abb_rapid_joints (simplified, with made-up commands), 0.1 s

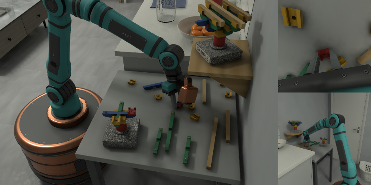R joints 20 13 100 -7 57 31, 757 -270 17, 14 -15 -98, 74 68 0, 27. Base. Camera 762 -1138 805, -15 76 -64, 99 14 -7
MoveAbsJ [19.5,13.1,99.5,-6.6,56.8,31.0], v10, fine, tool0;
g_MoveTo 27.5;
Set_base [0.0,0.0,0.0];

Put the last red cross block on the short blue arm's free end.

MoveAbsJ [19.4,12.5,99.7,-6.6,57.2,31.1], v30, fine, tool0;
g_MoveTo 0.0;
